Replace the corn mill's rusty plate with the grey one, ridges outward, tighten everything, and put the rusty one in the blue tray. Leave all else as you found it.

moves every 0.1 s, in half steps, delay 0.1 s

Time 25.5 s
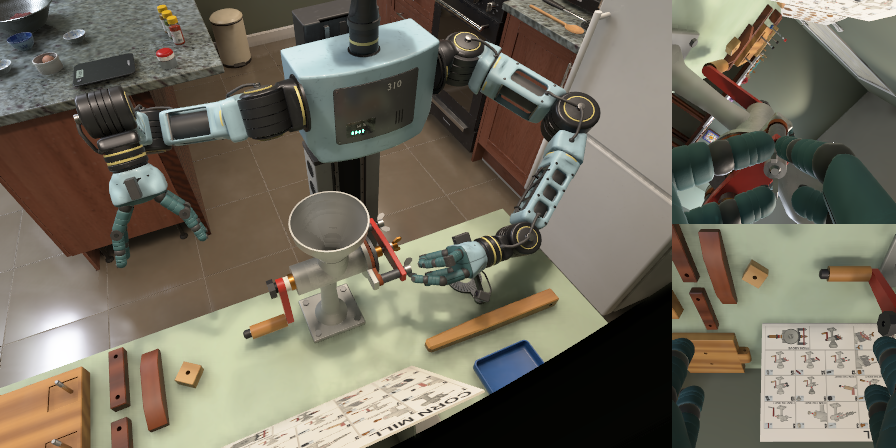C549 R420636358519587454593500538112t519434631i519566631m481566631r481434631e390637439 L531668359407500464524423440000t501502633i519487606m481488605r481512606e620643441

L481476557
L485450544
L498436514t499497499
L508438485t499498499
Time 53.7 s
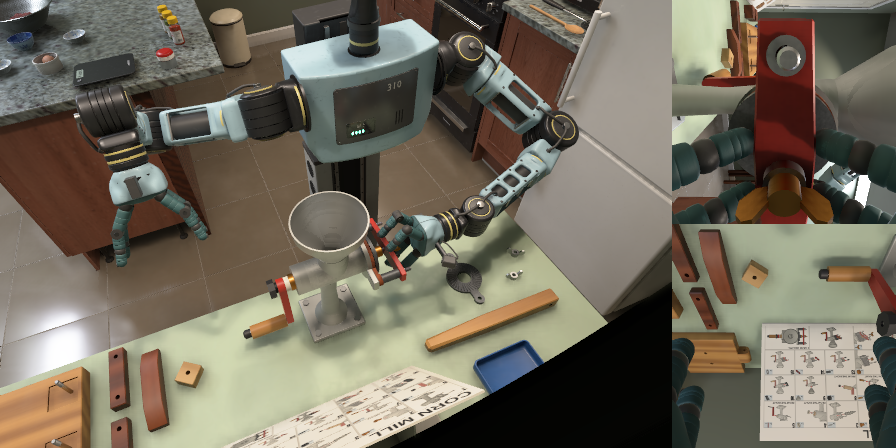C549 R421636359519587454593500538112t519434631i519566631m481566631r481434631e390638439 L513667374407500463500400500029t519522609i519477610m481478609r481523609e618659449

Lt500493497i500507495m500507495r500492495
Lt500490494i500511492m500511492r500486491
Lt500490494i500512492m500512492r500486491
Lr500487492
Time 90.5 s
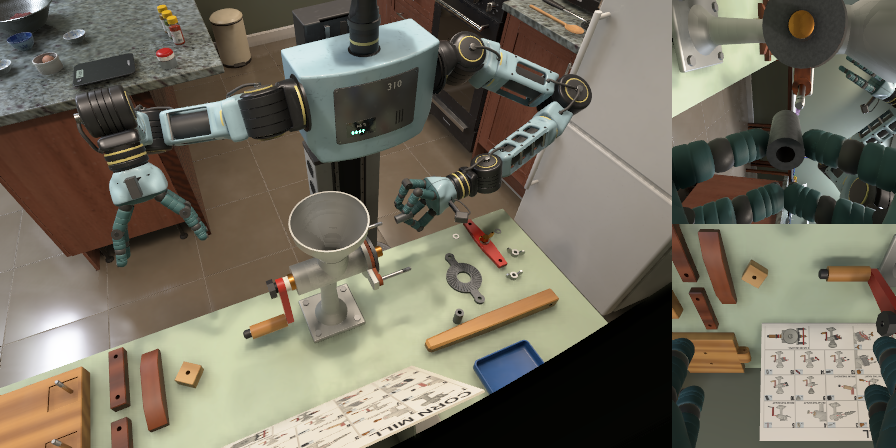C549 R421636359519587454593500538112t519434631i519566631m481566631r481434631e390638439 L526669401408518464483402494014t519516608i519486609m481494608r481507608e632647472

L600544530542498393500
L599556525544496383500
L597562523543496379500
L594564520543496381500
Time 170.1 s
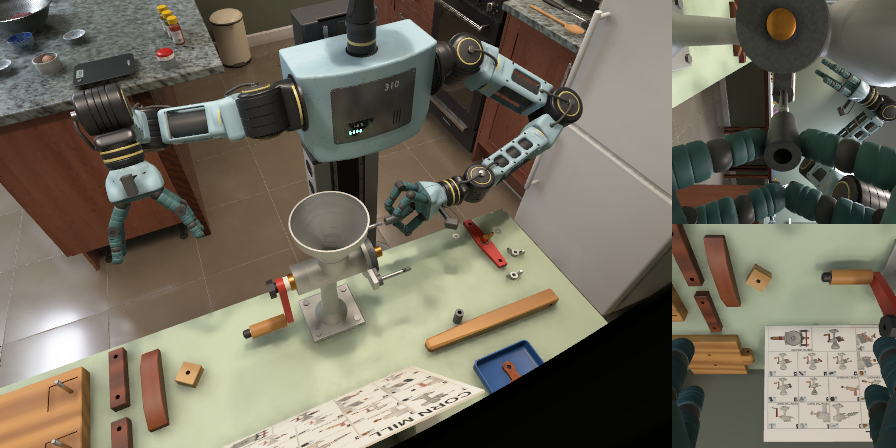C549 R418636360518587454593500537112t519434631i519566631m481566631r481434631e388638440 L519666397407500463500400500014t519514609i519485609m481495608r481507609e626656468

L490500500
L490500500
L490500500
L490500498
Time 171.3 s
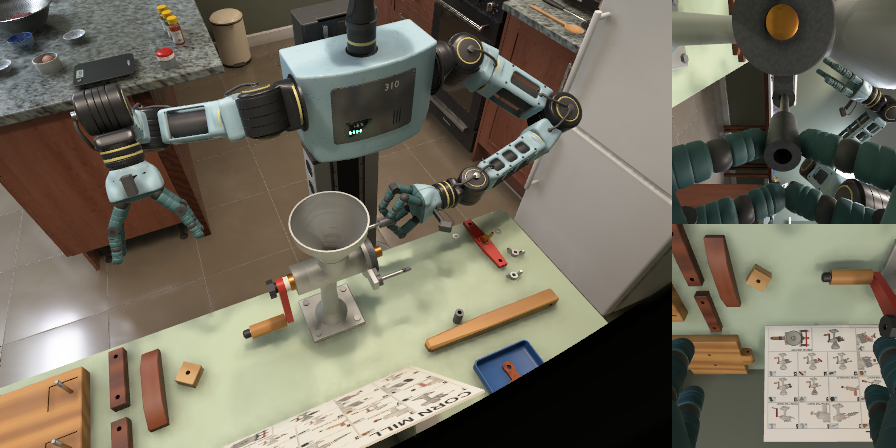C549 R418636360518587454593500537112t519434631i519566631m481566631r481434631e388638440 L515667396407500464500400500014t519514609i519485609m481495608r481507609e625657465

L449498483
L443498480
L445498480
L458500488
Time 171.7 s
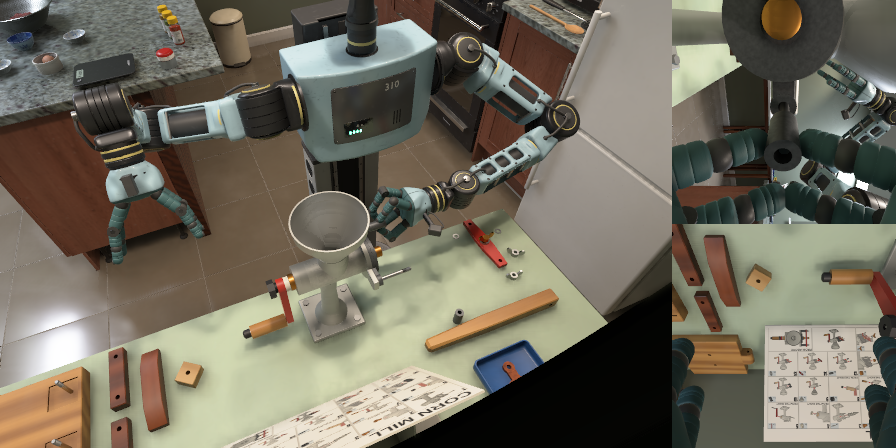C549 R419636360518587454593500537112t519434631i519566631m481566631r481434631e388638440 L509667393407500464500400500013t519514609i519485609m481495608r481507609e622659458

L471500493t500499500i500503498
L484500498i500501499m500501499r500499499
Lt500501500i500499500m500499500r500501500
Lt500503499i500496500m500497500r500503500
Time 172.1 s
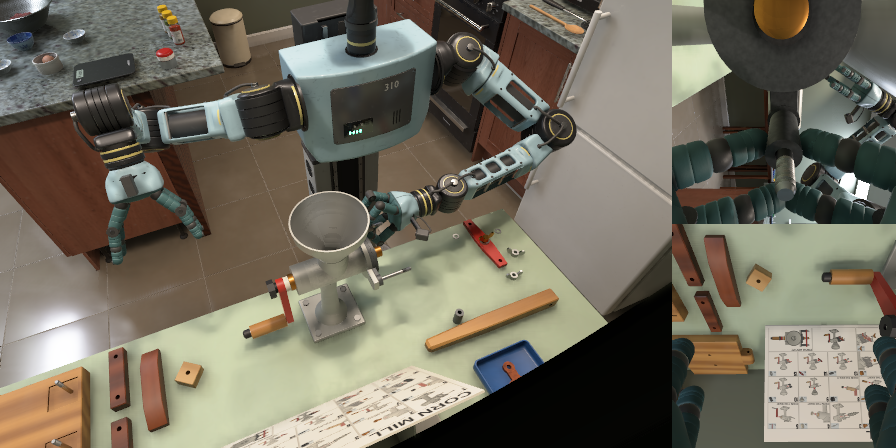C549 R418636360518587454593500537112t519434631i519566631m481566631r481434631e388638440 L503667391407500464500400500014t519515609i519485609m481494608r481507609e618660452

Lt500505499i500495500m500495500r500505500
Lt500510500i500491501m500484500r500514500
Lt500506500i500495500r500513500
Lr500510500
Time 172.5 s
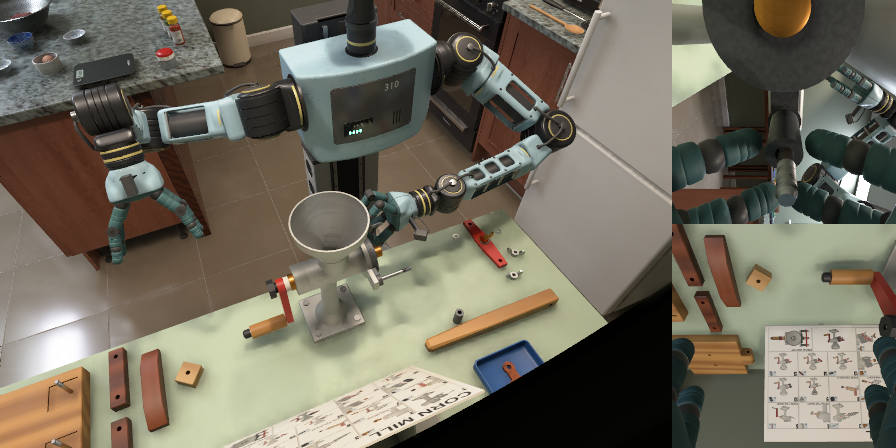C549 R418636360518587454593500537112t519434631i519566631m481566631r481434631e388638440 L502667391407500464500400500025t519521609i519479609m481488609r481513609e618660452

Lt500499500m500495500
L501498502
hold
hold
L515498508
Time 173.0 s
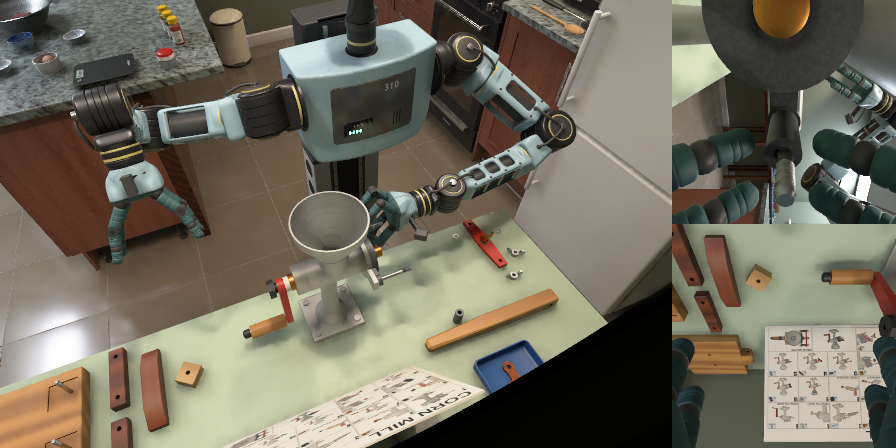C549 R418636360518587454593500537112t519434631i519566631m481566631r481434631e388638440 L502667391407500464500400500030t519523609i519477609m481477609r481523609e618660452

L530498513
L554500524
L573500530500500498500
L587504523503500486500
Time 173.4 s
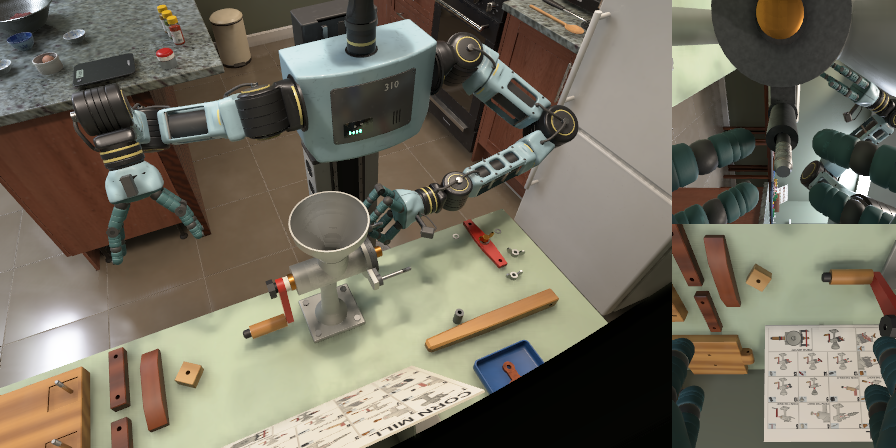C549 R418636360519587454593500537112t519434631i519566631m481566631r481434631e388638440 L506666392407500464500400500030t519523609i519477609m481477609r481523609e620660455

L592504510509502473500i500501500m500501500r500499500
L588510487517502455500
L585512465523502440500e533318465
L581520446531500425500e507294440
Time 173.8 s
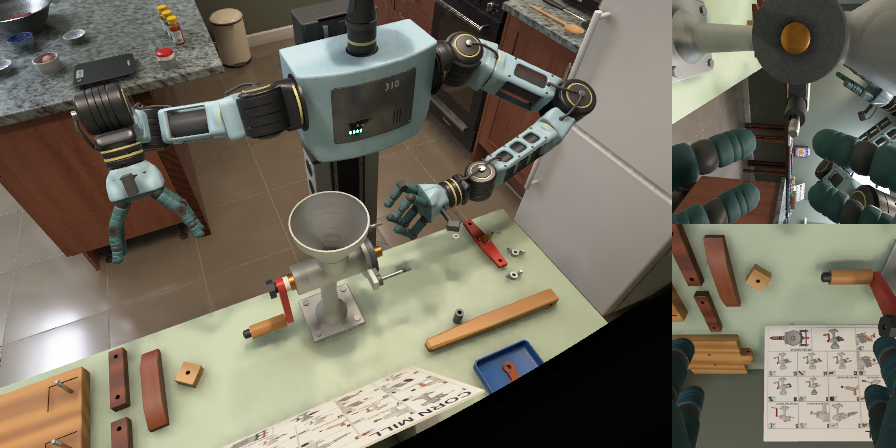C549 R419636360518587453593500537112t519434631i519566631m481566631r481434631e388638440 L520668394408516465485401494029t519523609i519477609m481478609r481522609e628648462

L586530426535500410500e469282418
L591544413540498397500m500499500e428282400
L596552402540496386500
L598558396541496382500
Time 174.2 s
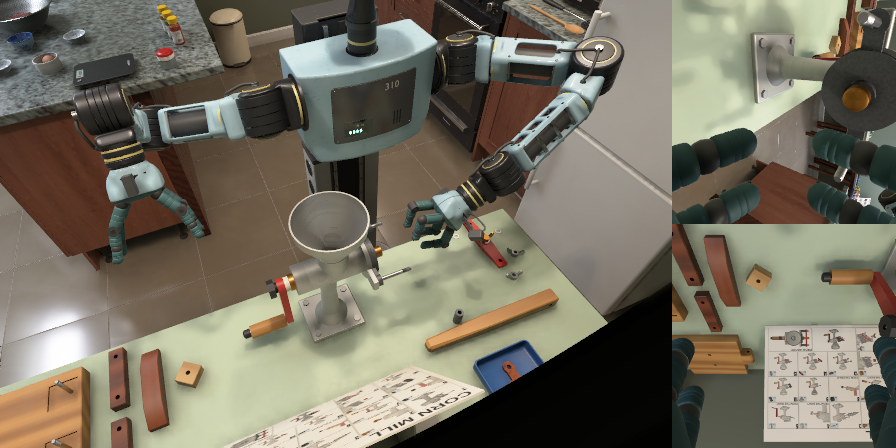C549 R419636360518587453593500537112t519434631i519566631m481566631r481434631e388637440 L532675384424559474445420478029t519523609i519478609m481478609r481522609e627618451

L594558393541496382500
L584560399538496388500
L571560412532498403500e344496390
L551558434523498423500e381534413
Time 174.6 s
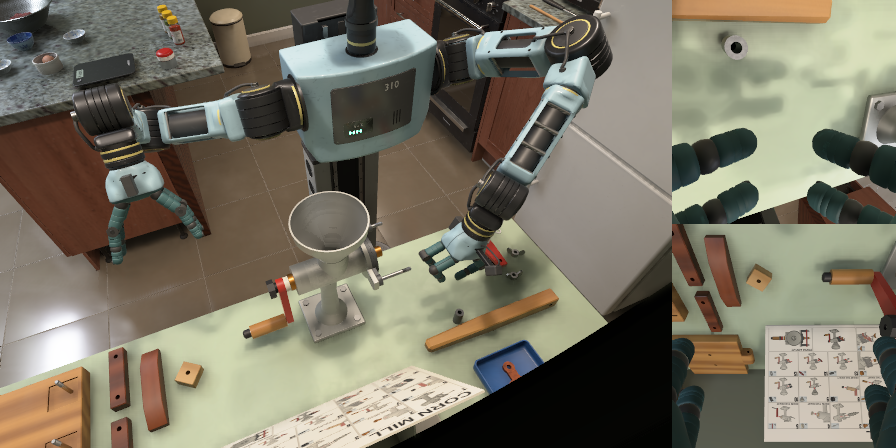C549 R418636360518587454593500537112t519434631i519566631m481566631r481434631e388638440 L546684370465593489413463466029t519523609i519478609m481477609r481522609e605599432

L533552459514498450500e426550441
L519542480507500471500
L510526494501500486500
hold
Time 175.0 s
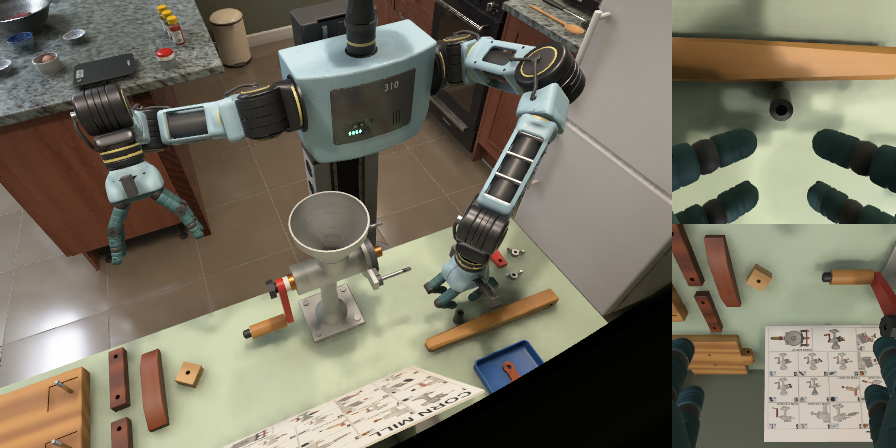C549 R418636360518587454593500537112t519434631i519566631m481566631r481434631e388638440 L553694362498600501407498463029t519523609i519478609m481477609r481522609e591604421

hold
hold
hold
hold
L501508502
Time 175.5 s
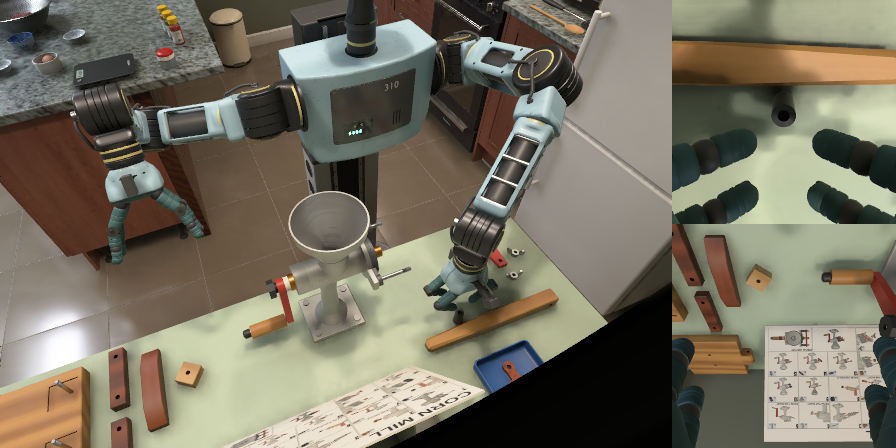C549 R418636360518587454593500537112t519434631i519566631m481566631r481434631e388638440 L554695361500600500407500463029t519523609i519478609m481477609r481522609e590605420

L501520502e504522493
L500538502e506536491
L500548502e503542488
L501552502e497540487
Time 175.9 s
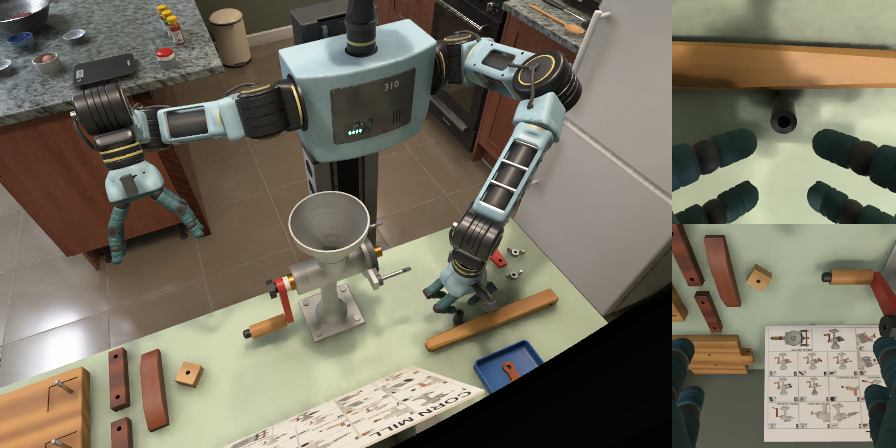C549 R418636360518587454593500537112t519434631i519566631m481566631r481434631e388638440 L553698361500600500407500464029t519523609i519478609m481477609r481522609e590607419

L501548502e495534488
L501536502
L501524504
hold
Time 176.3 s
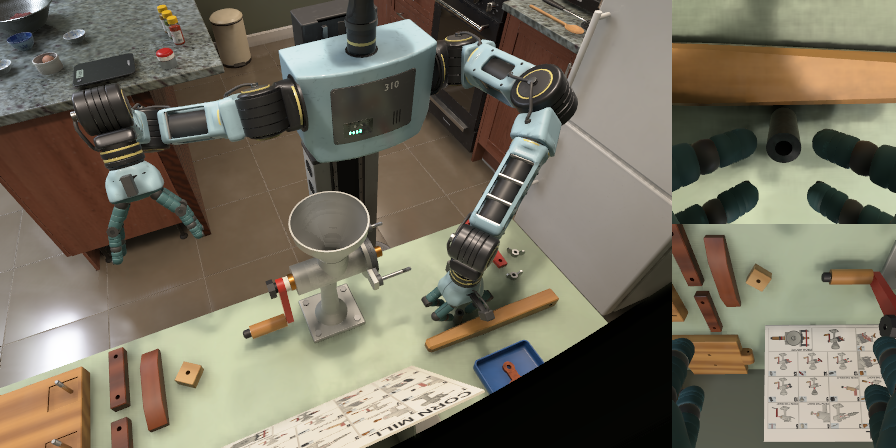C549 R418636360518587454593500537112t519434631i519566631m481566631r481434631e388638440 L554706361500600500407500463029t519523609i519478609m481477609r481522609e590613418

hold
hold
L501500502t500495500i500505500m500505500r500495500
hold
Lt500495500i500505500m500505500r500495500
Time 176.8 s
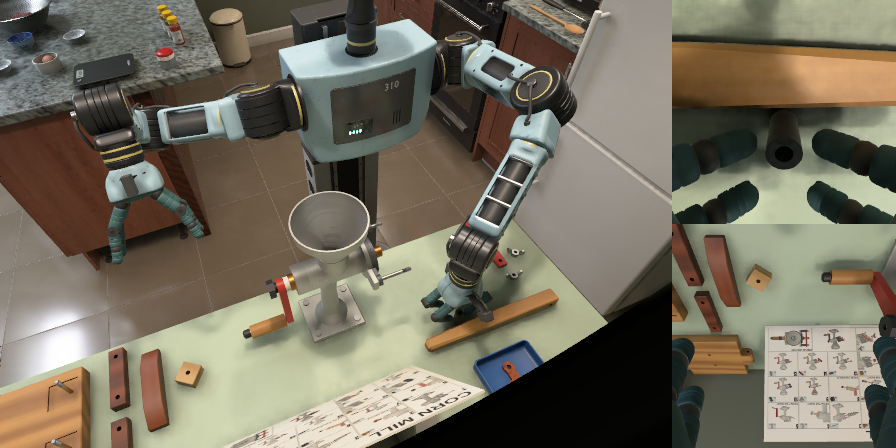C549 R418636360518587454593500537112t519434631i519566631m481566631r481434631e388638440 L554707361499600500407500463027t519522609i519479609m481478609r481521609e590614418

Lt500495500i500505500m500505500r500495500
Lt500495500i500505500m500505500r500495500
Lt500495500i500505500m500505500r500495500
Lt500501500i500499500m500505500r500495500
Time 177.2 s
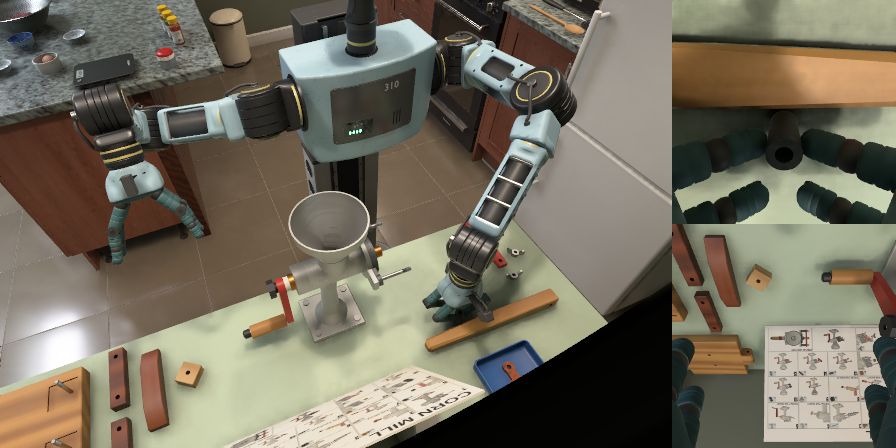C549 R418636360518587454593500537112t519434631i519566631m481566631r481434631e388638440 L554707361499600500407500463015t519515609i519484609m481484609r481515609e590614418

Lm500505500r500495500
Lm500505500r500495500
Lm500505500r500495500
Lm500505500r500495500
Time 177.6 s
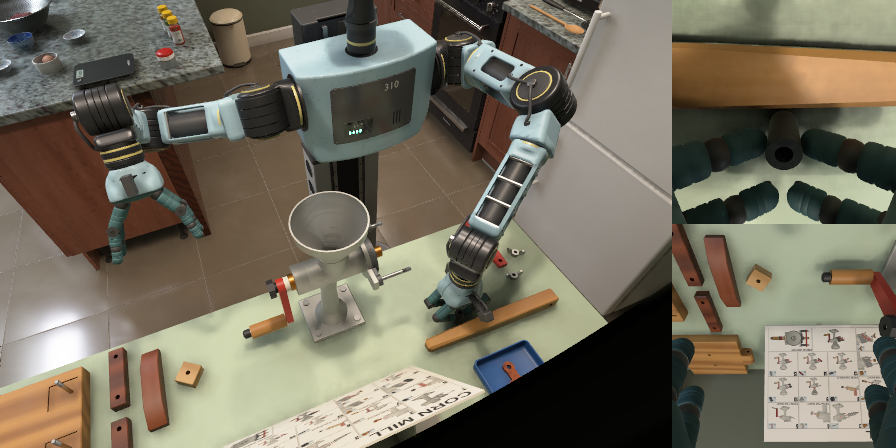C549 R418636360518587454593500537112t519434631i519566631m481566631r481434631e388638440 L554707361500600500407500463017t519516609i519483610m481489609r481510609e590614418

Lm500503500r500498500
Lt500498499i500503498m500501498r500499498
Lt500496498i500506497m500503497r500497497
hold
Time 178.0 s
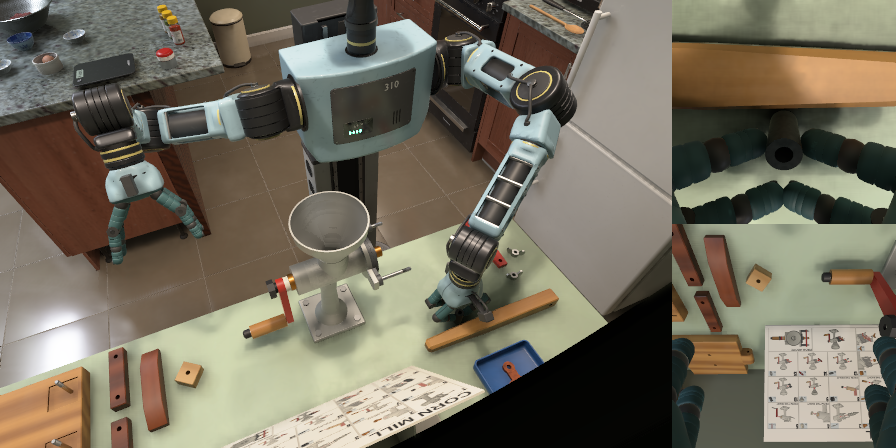C549 R418636360518587454593500537112t519434631i519566631m481566631r481434631e388638440 L554707361500600500407500463016t519516609i519484609m481493609r481506609e590614418

Li500504498
Lr500497498
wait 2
L500490502
L500478502
L500452502
L499430504497500503500
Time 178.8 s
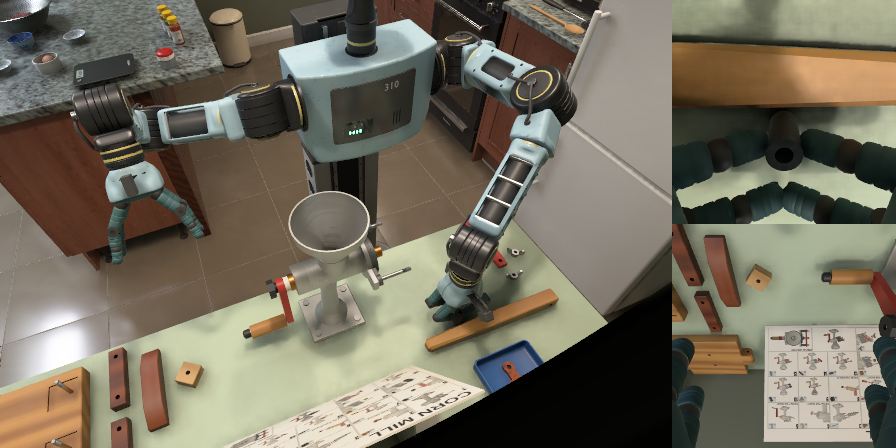C549 R418636360518587454593500537112t519434631i519566631m481566631r481434631e388638440 L554706361500600500407500463014t519515609i519485609m481493608r481506608e590613418

L496410507494500517500
L493404513488500534500
L487406521477500558500
L481414528470500579500
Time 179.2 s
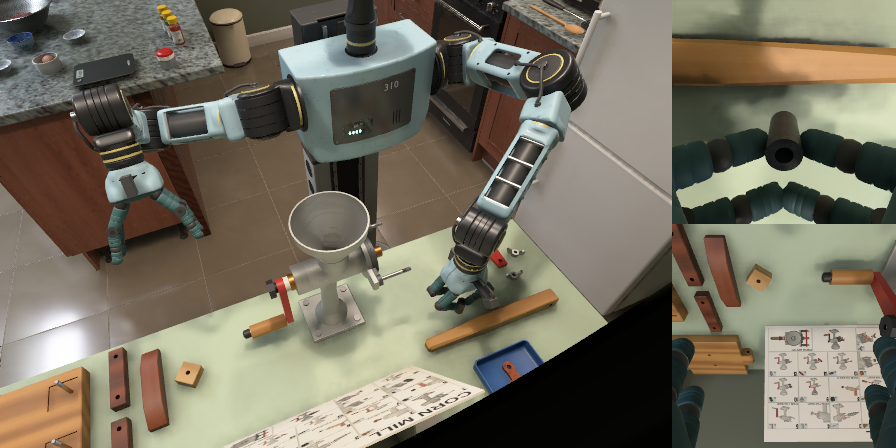C549 R418636360519587454593500537112t519434631i519566631m481566631r481434631e388638440 L553696362496600498407495463014t519515609i519485609m481493608r481506608e595607422

L475418533464500596500
L473422535460500605500
L470424532459500609500
L468430529456498611500
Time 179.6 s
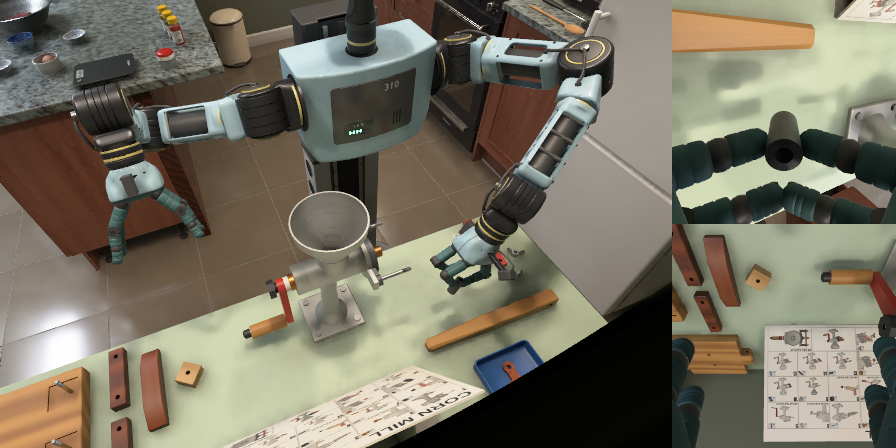C549 R419636360519587454593500537112t519434631i519566631m481566631r481434631e388638440 L548683365457589484417454468014t519515609i519485609m481493608r481506608e616611437

L463442526456498611500
L458456521457498607500
L452470511462496596500e489674553
L450480502470496579500
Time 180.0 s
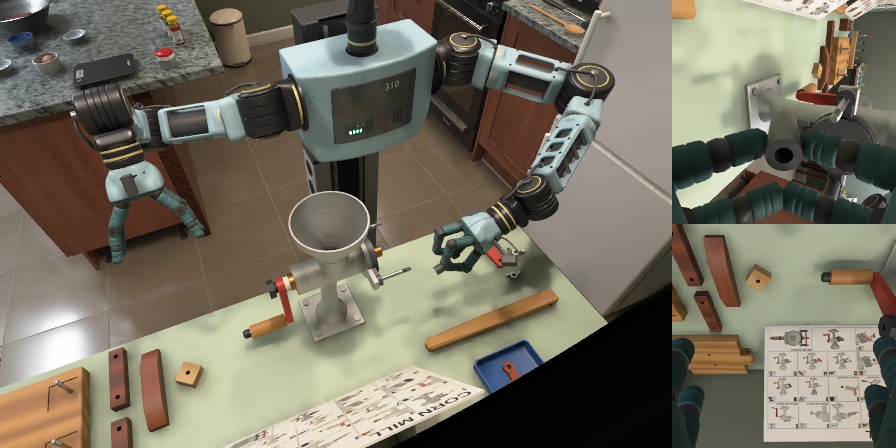C549 R418636360519587454593500537112t519434631i519566631m481566631r481434631e388638440 L540670370414539468463408486014t519515609i519485609m481493608r481506608e627635451

L452488494480496555500
L459494492488496534500
L472498495
hold
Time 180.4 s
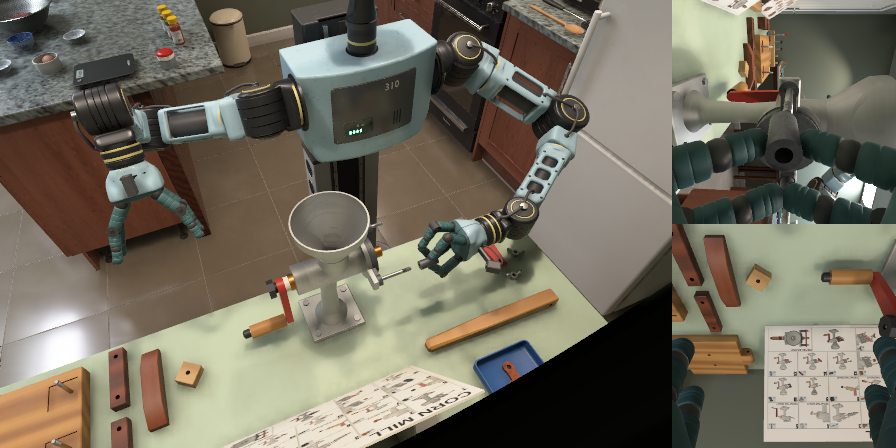C549 R418636360518587454593500537112t519434631i519566631m481566631r481434631e388637440 L532667369407504464497400499014t519515609i519485609m481493608r481506608e623654454

L496500501
hold
hold
hold
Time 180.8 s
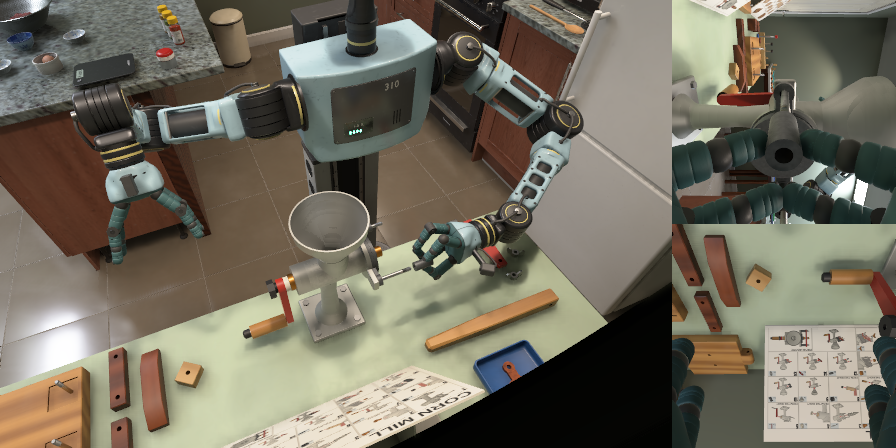C549 R418636360518587454593500537112t519434631i519566631m481566631r481434631e388637440 L530667369407500463500400500014t519515609i519485609m481493608r481506608e621656454

L498498501
L496498501500500502500
L492498500
L492498500
L490498500
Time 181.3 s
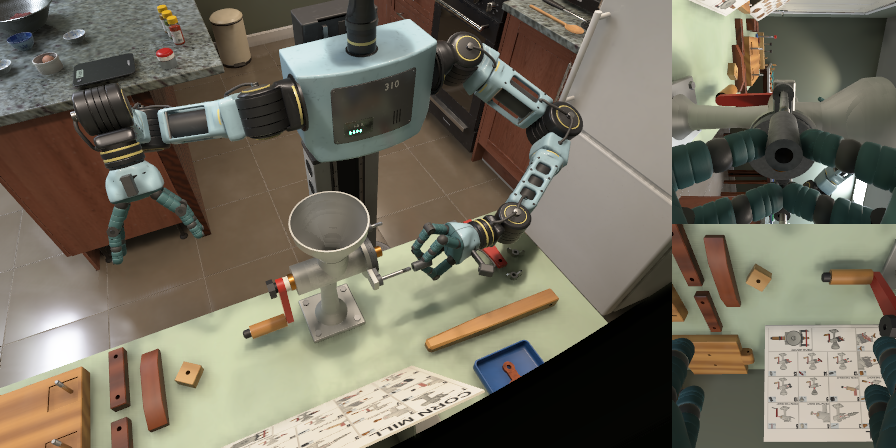C549 R418636360518587454593500537112t519434631i519566631m481566631r481434631e388637440 L529667368407499463501400500014t519515609i519485609m481493608r481506608e621657453

L490498500
L490498500
L490498498
L492500498
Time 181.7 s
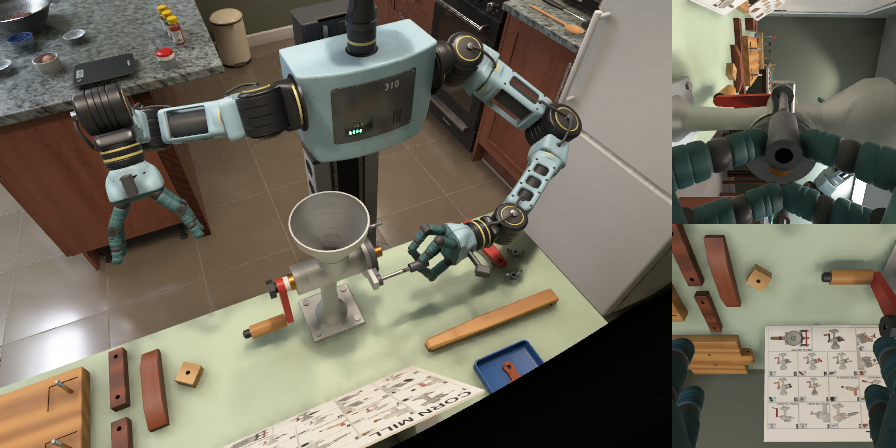C549 R418636360518587454593500537112t519434631i519566631m481566631r481434631e388637440 L528666368407499463501400500014t519515609i519485609m481493608r481506608e620657452

hold
hold
hold
hold
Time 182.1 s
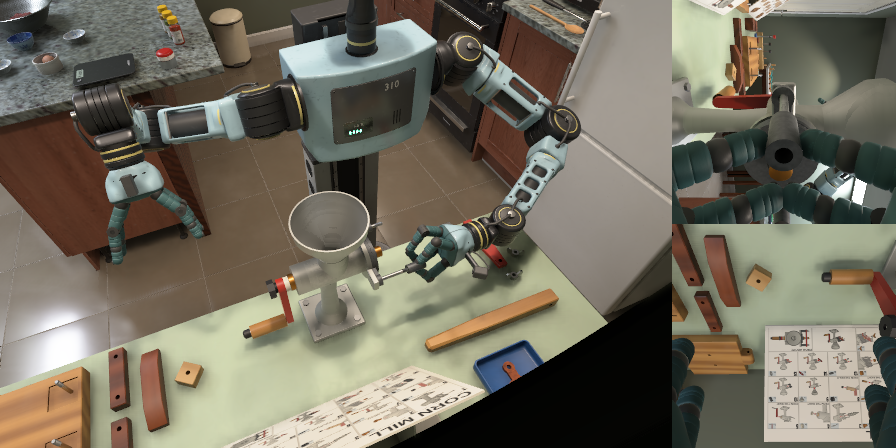C549 R418636360518587454593500537112t519434631i519566631m481566631r481434631e388637440 L527667367407499463501400500014t519515609i519485609m481493608r481506608e619658451

hold
L492498500
L481498495
L462498489
L449498483
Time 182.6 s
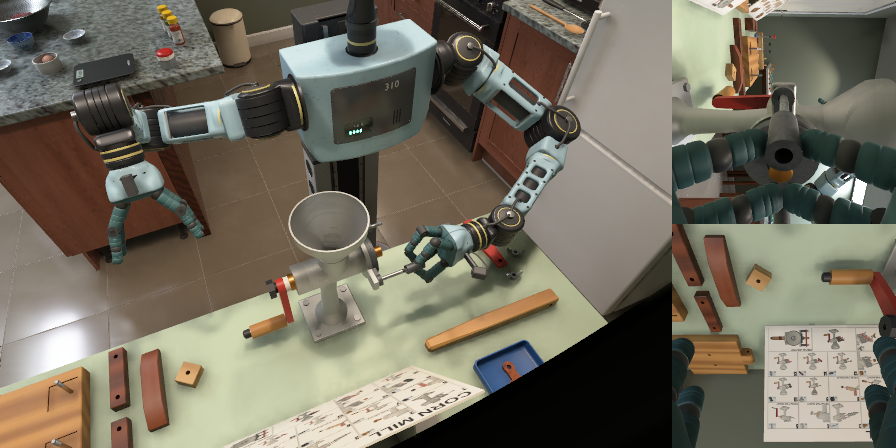C549 R418636360518587454593500537112t519434631i519566631m481566631r481434631e388637440 L526667367407499463501400500014t519515608i519485609m481493608r481506608e619658451

L443498480
L447498483
L458498486
L471498493498500500500i500503499m500502499
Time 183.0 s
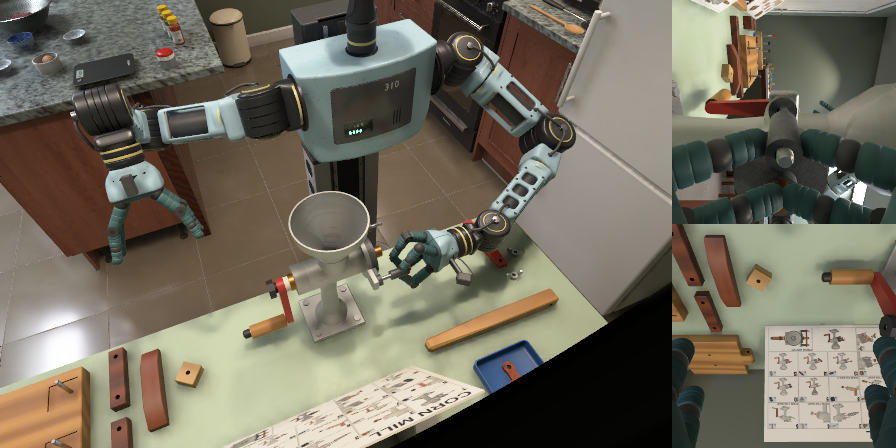C549 R418636360518587454593500537112t519434631i519566631m481566631r481434631e388637440 L517667364407499463501400500014t519515609i519485609m481493608r481506608e615659445

L484498496t500499500i500501500m500501500r500499500
Lt500501500i500499500m500499500r500501500
Lt500503500i500497500m500497500r500503500
Lt500505500i500495500m500495500r500505500
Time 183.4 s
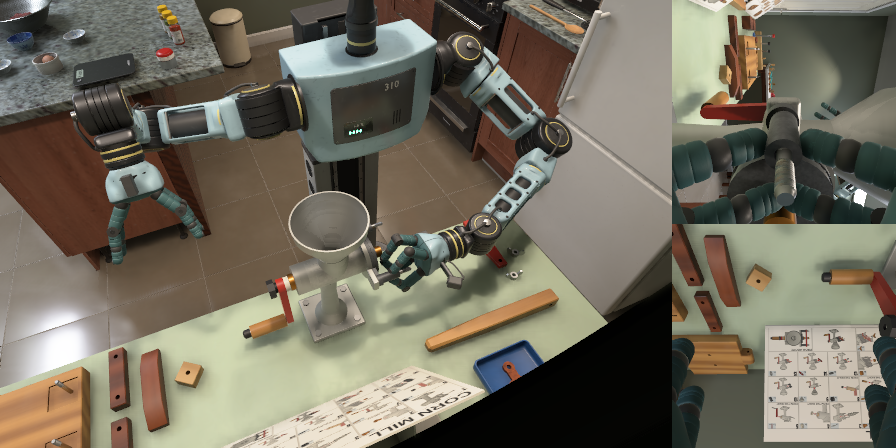C549 R418636360518587454593500537112t519434631i519566631m481566631r481434631e388637440 L514666362407499463501400501014t519515609i519484609m481493609r481506609e612660442

Lt500510500i500490500m500486500r500515500
Lt500506500i500493500m500487500r500514500
Li500498500m500490500r500511500
Lt500499500
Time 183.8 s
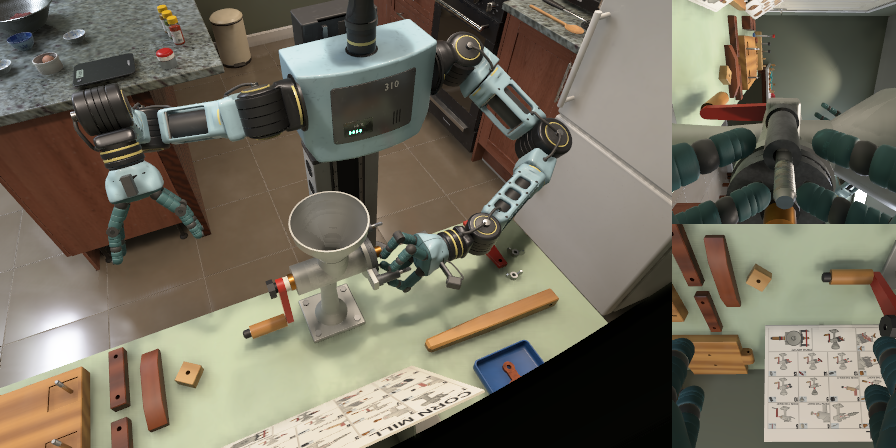C549 R418636360518587454593500537112t519434631i519566631m481566631r481434631e388637440 L513666362407499463501400501032t519524609i519476609m481482609r481518609e612660442

hold
hold
hold
hold
